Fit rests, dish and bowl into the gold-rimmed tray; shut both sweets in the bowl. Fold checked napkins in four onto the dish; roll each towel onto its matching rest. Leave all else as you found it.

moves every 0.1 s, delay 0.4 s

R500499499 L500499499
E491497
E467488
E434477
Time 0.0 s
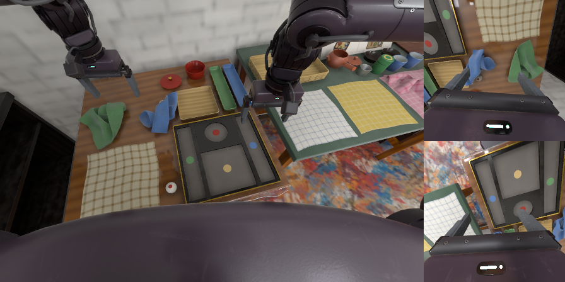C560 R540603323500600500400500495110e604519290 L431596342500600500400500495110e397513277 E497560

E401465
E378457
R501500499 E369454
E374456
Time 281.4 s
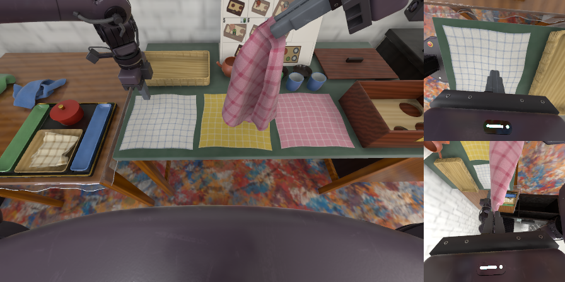C560 R525537320430568521492522403002e626524256 L447607351500600500501500600000e408515291 E500560

hold
hold
hold
hold
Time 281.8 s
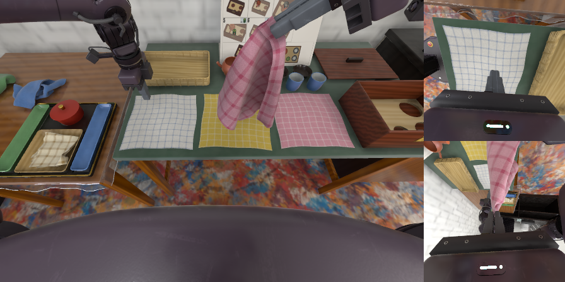C560 R525537320430568521492522403002e626524256 L447607351500600500501500600000e408515291 E500560

hold
B500502500
B500506500
B500511500
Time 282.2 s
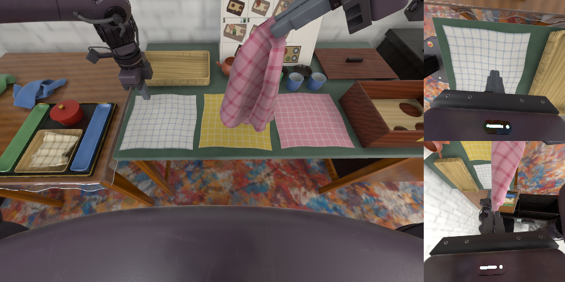C560 R525537320430568521492522403002e626524256 L447607351500600500501500600000e408515291 E500560

B500517500
B499522500
B499527500
B499532501
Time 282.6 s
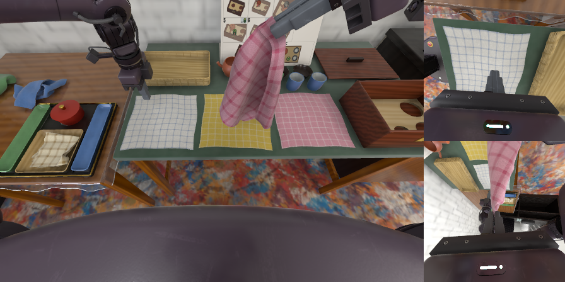C560 R525537320430568521492522403002e625524256 L447606351500600500501500600000e407515291 E500560

B500537501
B499541500
B499545500
B499550501
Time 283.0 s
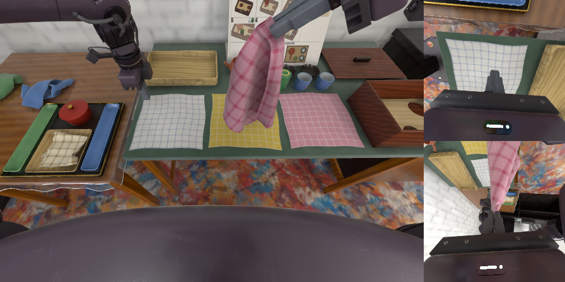C560 R525537320430568521492522403002e625524256 L447607351500600500501500600000e407515291 E500560

B499554501
B499557501
B499560501
B499563500
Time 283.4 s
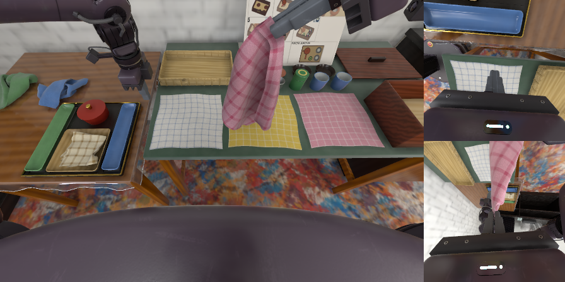C560 R525537320430568521492522403002e622524256 L447607351500600500501500600000e404515291 E500560

B499566500
B498568501
B498570501
B499571501
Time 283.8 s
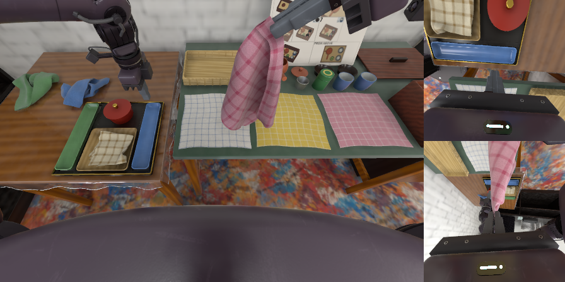C560 R525537320430568521492522403002e625524256 L447607351500600500501500600000e407515291 E500560

B499572501
B498573501
B498574500
B499573501
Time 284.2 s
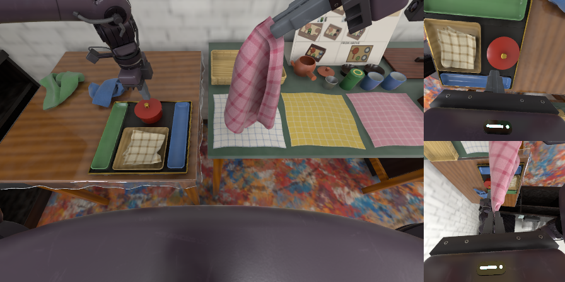C560 R525537320430568521492522403002e625524256 L447607351500600500501500600000e408515291 E500560

B499573501
B499572501
R500500499 B499570501
B498568501
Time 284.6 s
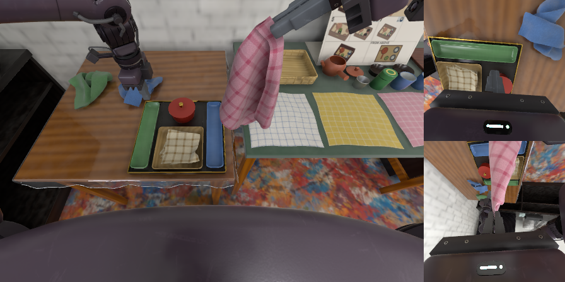C560 R525537320430568521492522403002e626524256 L447607351500600500501500600000e408515291 E500560

B498567500
B499565500
B499562501
B499559501
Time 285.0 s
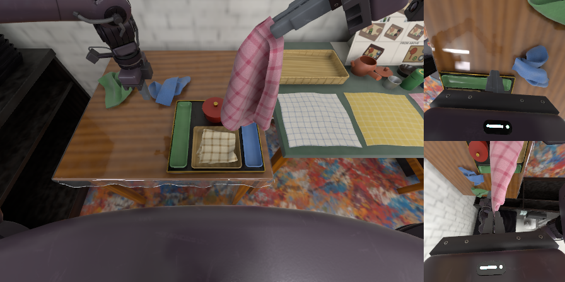C560 R526537320430568521492522403002e626524256 L448607351500600500501500600000e408515291 E500560

B499556501
B499552500
B499548500
B499543500
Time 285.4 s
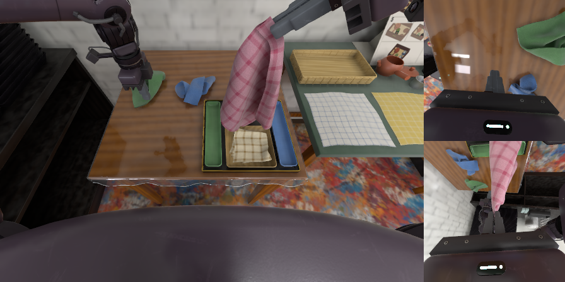C560 R526537320430568522492522403002e626524256 L448607351500600500501500600000e408515291 E500560

B499539501
B499535501
B499530500
B500525500
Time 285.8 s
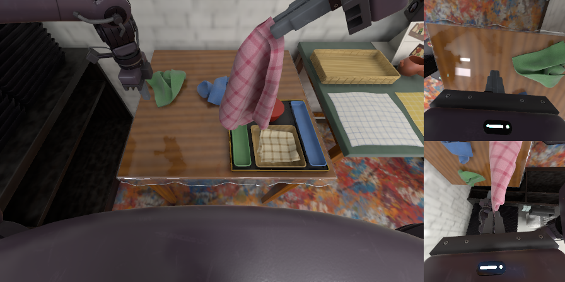C560 R526537320430568521492522403002e626524256 L448607351500600500501500600000e408515291 E500560

B500519500
B500514500
B500509500
hold
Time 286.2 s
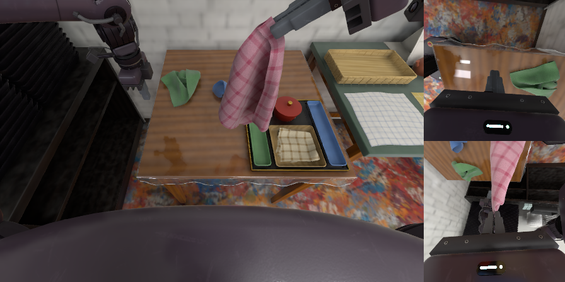C560 R526537320430568521492522403002e626524256 L448607351500600500501500600000e408515291 E500560

hold
hold
hold
hold
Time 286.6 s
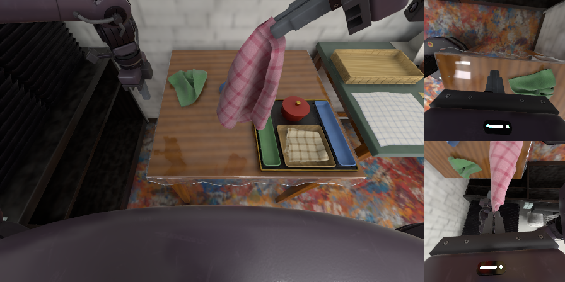C560 R526537320430568521492522403002e626524256 L448607351500600500501500600000e408515291 E500560

hold
hold
hold
hold
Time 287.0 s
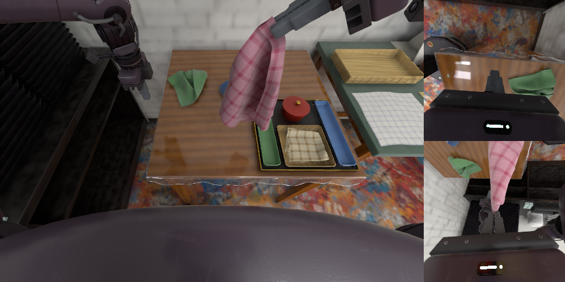C560 R525537320430568521492522403002e625524256 L447607351500600500501500600000e407515291 E500560

hold
hold
hold
hold
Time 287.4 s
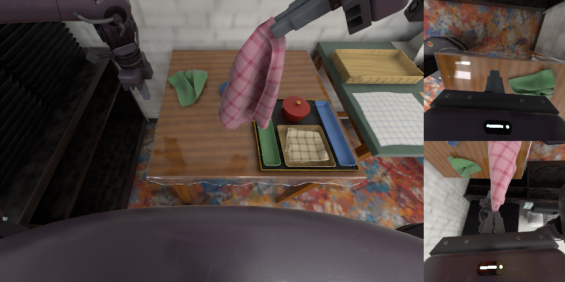C560 R525537320430568521492522403002e626524256 L447607351500600500501500600000e408515291 E500560

hold
hold
hold
hold
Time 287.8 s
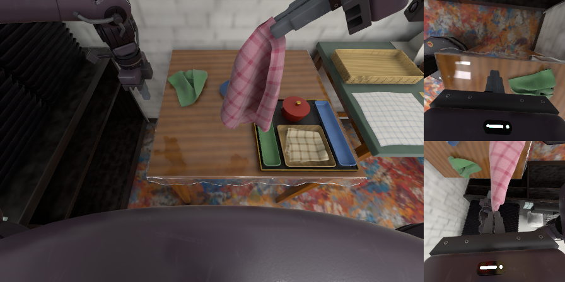C560 R525537320430568521492522403002e626524256 L447607351500600500501500600000e408515291 E500560

hold
hold
hold
hold
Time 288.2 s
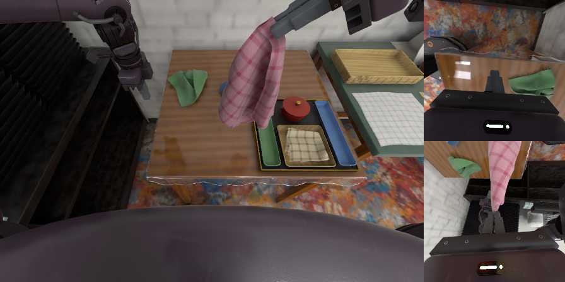C560 R525537320430568521492522403002e626524256 L447607351500600500501500600000e408515291 E500560

hold
hold
hold
hold
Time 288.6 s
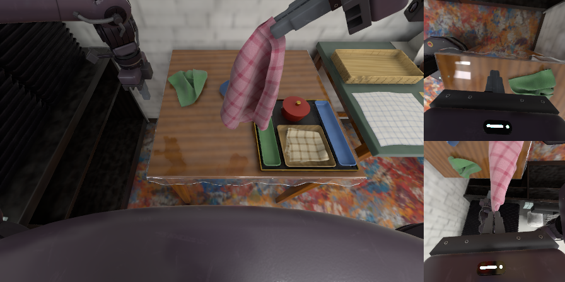C560 R525537320430568521492522403002e626524256 L447607351500600500501500600000e408515291 E500560

hold
hold
hold
hold
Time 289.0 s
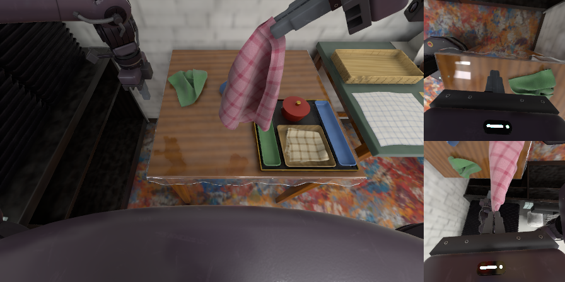C560 R525537320430568521492522403002e626524256 L447607351500600500501500600000e408515291 E500560

hold
hold
hold
hold
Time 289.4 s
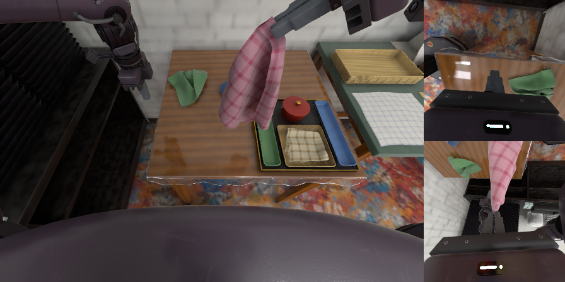C560 R525537320430568521492522403002e626524256 L447607351500600500501500600000e408515291 E500560

hold
hold
hold
hold
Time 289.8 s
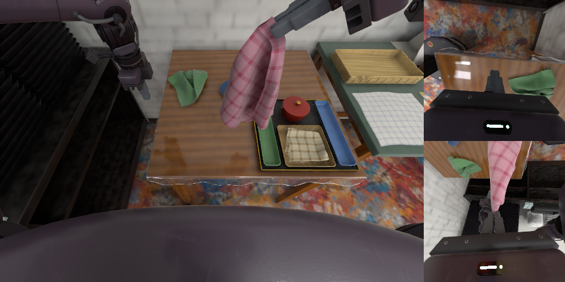C560 R525537320430568521492522403002e626524256 L447607351500600500501500600000e408515291 E500560

hold
hold
hold
hold
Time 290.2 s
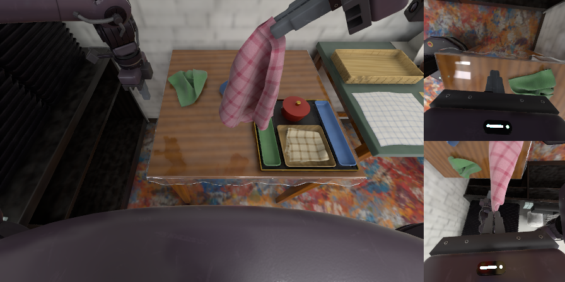C560 R525537320430568521492522403002e626524256 L447607351500600500501500600000e408515291 E500560

hold
hold
hold
hold
hold
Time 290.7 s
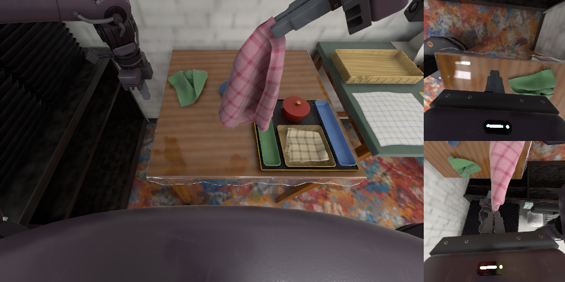C560 R525537320430568521492522403002e626524256 L447607351500600500501500600000e408515291 E500560

hold
hold
hold
hold
hold
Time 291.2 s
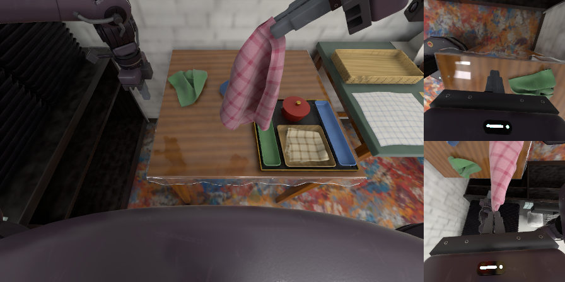C560 R525537320430568521492522403002e626524256 L447607351500600500501500600000e408515291 E500560

L504498497500500496540
L509496495499500492500
L513495494498500488500
L516494493498500485500
L517493492498500483500
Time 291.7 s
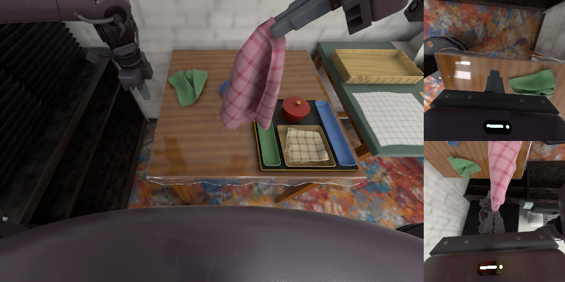C560 R525537320430568521492522403002e625524256 L448606351502600500501500600000e407516290 E500560

L518492491497500483500
L518492492497500483500
L518493492498500483500
L518493492498500484500
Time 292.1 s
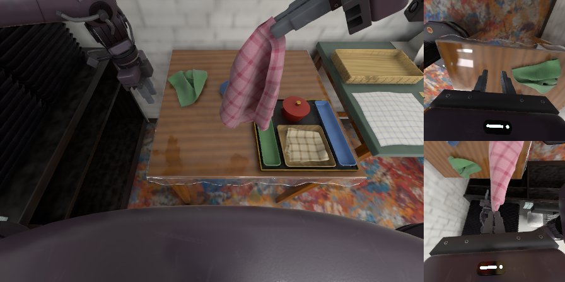C560 R525537320430568521492522403002e626524256 L454604349520598498501502600037e402518288 E500560

L518493492498500484500
L518493492497500483500
L518493492497500483500
L518492492498500483500e490515493
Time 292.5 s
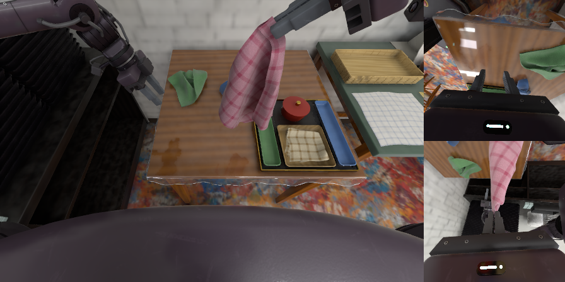C560 R526537320430568521492522403002e626524256 L462601346544590494502506600040e394524284 E500560

L518492492498500483500
L518493492498500484500
L518493492498500484500
L518493492497500483500
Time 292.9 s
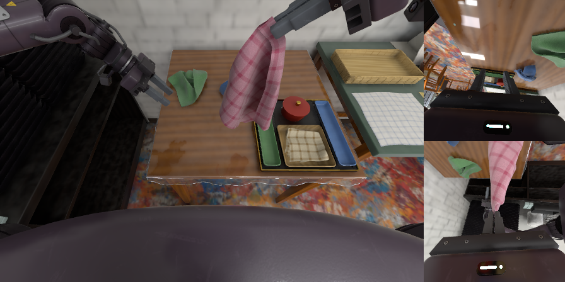C560 R526537320430568521492522403002e626524256 L470598343565576491504509600040e388532281 E500560

L518493492497500483500
L518492492498499483500
L517492492498499484500
L513494494498500487500
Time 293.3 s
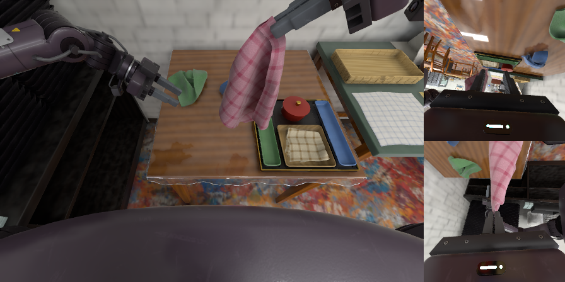C560 R526537320430568521492522403002e626524256 L478595340581557488506511599040e384539278 E500560

L509496496499500491500
L505498498500500495500
hold
hold
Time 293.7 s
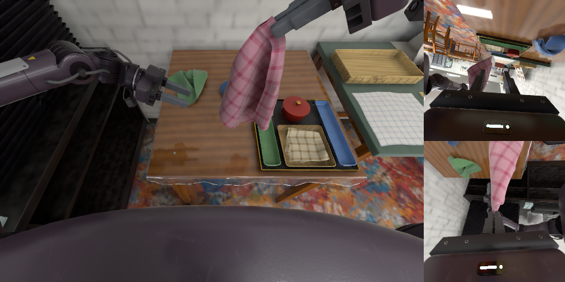C560 R526537320430568521492522403002e626524256 L486592337592536487509513599040e382548276 E500560

hold
hold
hold
L499499499
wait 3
R500500500503497499500
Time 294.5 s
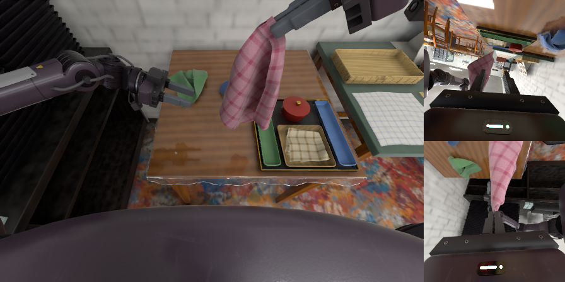C560 R526537320430568521492522403002e626524256 L487591336595530487510513599040e382551276 E500560

R500500501506494497500
R500500502508490496500
R500500502510488495500
R500500503511487495500
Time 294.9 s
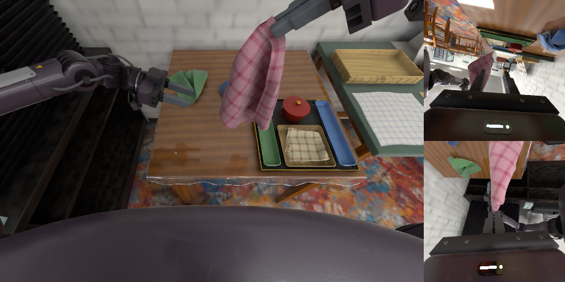C560 R526537320430568521492523403002e626524256 L487591336595530487510513599040e382550276 E500560

R499500503511487495500
R499500503511487495500
R500500503511486495500
R500500502511486495500
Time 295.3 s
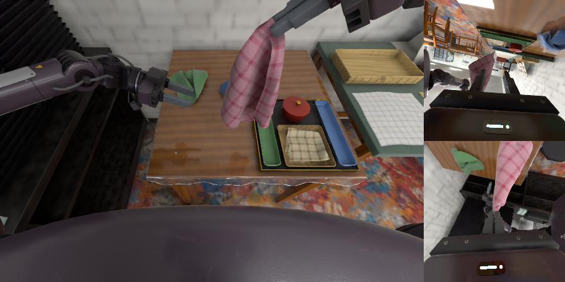C560 R526538321431570520509535407002e625522257 L487591336595530487510513599040e382550276 E500560

R500500503511486496500
R500500503511486496500e495491501
R500500503511487496500
R500500503511487496500
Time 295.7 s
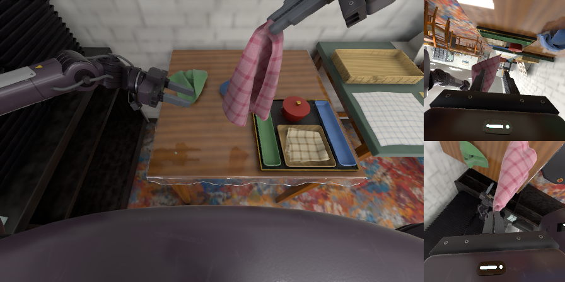C560 R525538323432572517531548418002e623520259 L487591336595530487510513599040e382550276 E500560

R500500503511486495500
R500500503511486496500 L500500499
R500500502510486496500
R500500502510486496500
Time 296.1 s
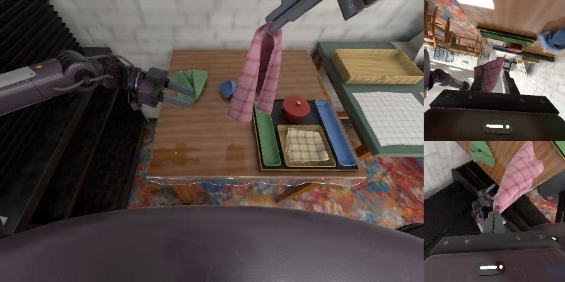C560 R525538325434573515550558436002e621516260 L487591336595530487510513599040e382550276 E500560

R500500503510485496500
R500500503510485497500
R500501503510486497500
R500500503511486497500
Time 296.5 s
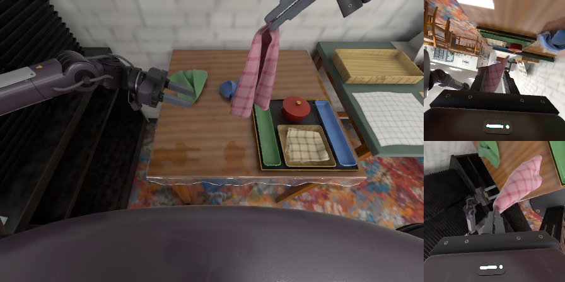C560 R525538327436575512566563458002e619514261 L487592336595530487510513599040e382551276 E500560

R500500503510486497500
R500500502508489497500
R500500501505492498500
hold
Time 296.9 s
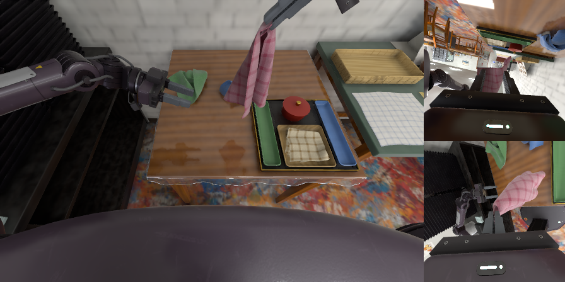C560 R525539328437577510575564484002e617511262 L487592336595530487510513599040e382550276 E500560

R500499499501499500500
hold
hold
hold
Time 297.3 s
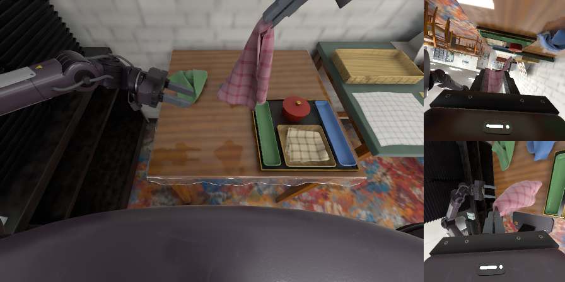C560 R525539330438578508579562502002e615509263 L487592336595530487510513599040e382551276 E500560

hold
hold
hold
hold
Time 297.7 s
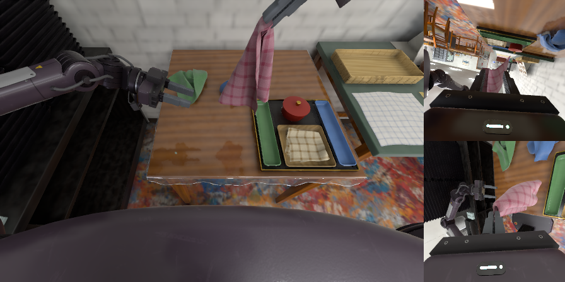C560 R525539330438578509579562503002e615508263 L487592336595530487510513599040e382551276 E500560

hold
hold
hold
hold
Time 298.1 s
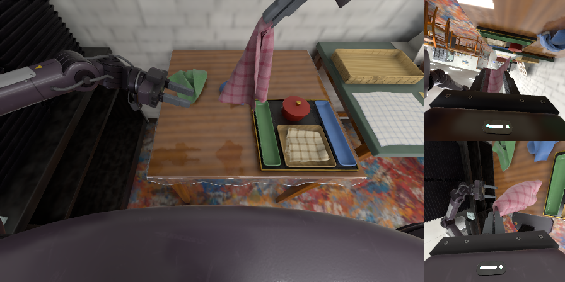C560 R525539330438578509579562503002e615509263 L487592336595530487510513599040e382551276 E500560

hold
hold
hold
hold
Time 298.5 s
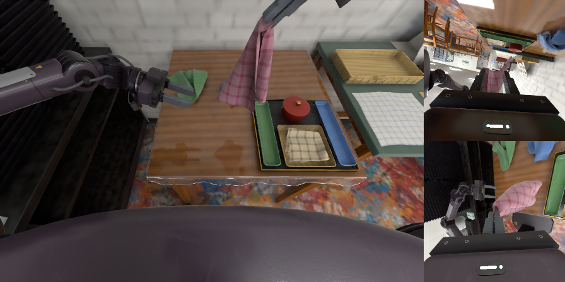C560 R525539330438578509579562503002e615509263 L487592336595530487510513599040e382551276 E500560

hold
hold
hold
hold
